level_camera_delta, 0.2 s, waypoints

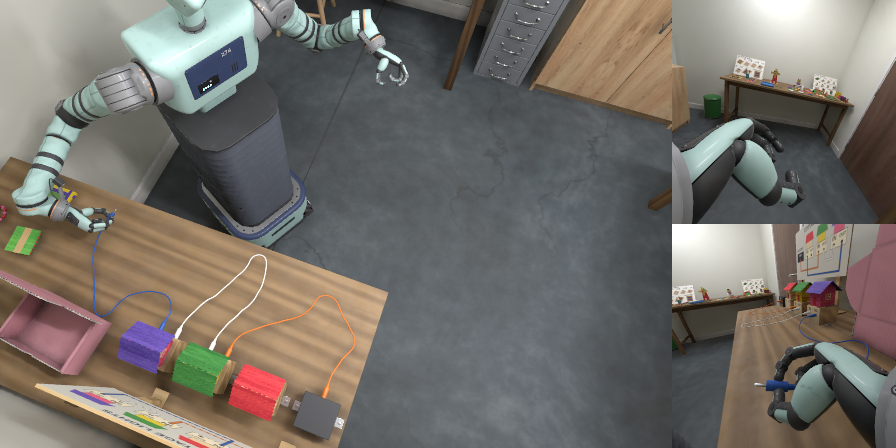R -657 1152 496, 67 64 39, 50 0 -86, 2, tips 13 25 91, 22 43 93, 5 38 53. L 167 1009 863, -5 53 -85, -100 0 5, 17, tips 14 -19 90, 14 -60 92, 5 -37 63. Base. Camera 1210, 0 92 38, 100 0 0

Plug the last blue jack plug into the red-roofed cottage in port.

R495493468501524501498t504510494i497488491m500500500 L500500500500499500501t500501501i500500500m500500501 B500500500
